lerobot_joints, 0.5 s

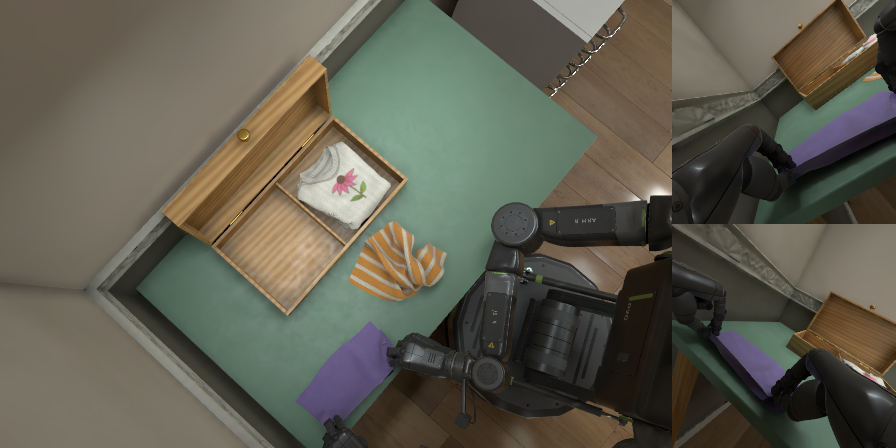R joints 67 -11 -90 89 -2 -94 100, 469 202 810, 41 17 -89, 91 -7 41, 0, tips 15 40 124, 25 47 125, 6 48 124, -10 43 56, -22 42 51. L joints 60 79 -77 100 79 -1 0, 550 371 810, 47 -19 -86, -80 32 -51, 0, tips 15 -36 124, 24 -47 125, 6 -47 124, -10 -43 56, -22 -41 51. Torso joints 211. Base. Camera 628 150 2115, 5 -15 -99, -94 -33 0
{"right_j1.pos": 67.1, "right_j2.pos": -10.6, "right_j3.pos": -90.4, "right_j4.pos": 89.1, "right_j5.pos": -1.9, "right_j6.pos": -94.2, "right_j7.pos": 99.6, "right_grip.pos": 0, "right_thumb_x.pos": 14.9, "right_thumb_y.pos": 39.9, "right_thumb_z.pos": 124.2, "right_index_x.pos": 24.7, "right_index_y.pos": 47.2, "right_index_z.pos": 124.7, "right_middle_x.pos": 5.9, "right_middle_y.pos": 48.4, "right_middle_z.pos": 124.1, "right_ring_x.pos": -9.8, "right_ring_y.pos": 42.7, "right_ring_z.pos": 56.0, "right_little_x.pos": -21.9, "right_little_y.pos": 41.6, "right_little_z.pos": 51.1, "left_j1.pos": 60.4, "left_j2.pos": 79.3, "left_j3.pos": -77.1, "left_j4.pos": 100.1, "left_j5.pos": 79.4, "left_j6.pos": -0.8, "left_j7.pos": -0.5, "left_grip.pos": 0, "left_thumb_x.pos": 15.0, "left_thumb_y.pos": -36.0, "left_thumb_z.pos": 124.3, "left_index_x.pos": 24.0, "left_index_y.pos": -47.2, "left_index_z.pos": 124.7, "left_middle_x.pos": 6.4, "left_middle_y.pos": -47.2, "left_middle_z.pos": 124.2, "left_ring_x.pos": -9.8, "left_ring_y.pos": -42.9, "left_ring_z.pos": 55.6, "left_little_x.pos": -21.8, "left_little_y.pos": -41.5, "left_little_z.pos": 51.0, "t1.pos": 211.4, "forward.pos": 0.0, "left.pos": 0.0, "turn_left.pos": 0.0}

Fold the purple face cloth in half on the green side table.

{"right_j1.pos": 67.5, "right_j2.pos": -14.7, "right_j3.pos": -86.1, "right_j4.pos": 88.2, "right_j5.pos": 8.9, "right_j6.pos": -99.6, "right_j7.pos": 100.1, "right_grip.pos": 0, "right_thumb_x.pos": 19.8, "right_thumb_y.pos": 74.4, "right_thumb_z.pos": 105.4, "right_index_x.pos": 17.2, "right_index_y.pos": 30.4, "right_index_z.pos": 116.8, "right_middle_x.pos": 4.4, "right_middle_y.pos": 33.1, "right_middle_z.pos": 115.1, "right_ring_x.pos": -9.9, "right_ring_y.pos": 42.5, "right_ring_z.pos": 56.2, "right_little_x.pos": -21.6, "right_little_y.pos": 41.6, "right_little_z.pos": 51.2, "left_j1.pos": 60.3, "left_j2.pos": 83.7, "left_j3.pos": -71.2, "left_j4.pos": 104.8, "left_j5.pos": 82.8, "left_j6.pos": -19.4, "left_j7.pos": -1.5, "left_grip.pos": 0, "left_thumb_x.pos": 19.9, "left_thumb_y.pos": -71.6, "left_thumb_z.pos": 105.9, "left_index_x.pos": 17.3, "left_index_y.pos": -30.5, "left_index_z.pos": 115.7, "left_middle_x.pos": 4.3, "left_middle_y.pos": -32.6, "left_middle_z.pos": 114.8, "left_ring_x.pos": -10.7, "left_ring_y.pos": -42.6, "left_ring_z.pos": 55.7, "left_little_x.pos": -21.4, "left_little_y.pos": -41.3, "left_little_z.pos": 51.4, "t1.pos": 212.2, "forward.pos": 0.1, "left.pos": 0.0, "turn_left.pos": 0.0}
